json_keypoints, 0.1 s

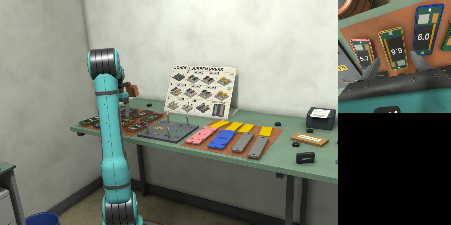R 646 190 73, 0 -1 -100, 36 93 -1, 85. Base. Camera -1101 -532 683, 92 23 -32, 22 -97 -7
{"arm": {"points": [646.4, 190.6, 193.4, 627.7, 140.6, 73.7, 665.1, 238.7, 73.0]}, "base": [0.0, 0.0, 0.000]}

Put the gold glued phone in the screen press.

{"arm": {"points": [646.0, 189.7, 189.4, 627.4, 139.9, 69.7, 664.8, 238.0, 69.1]}, "base": [-0.1, 0.0, 0.000]}
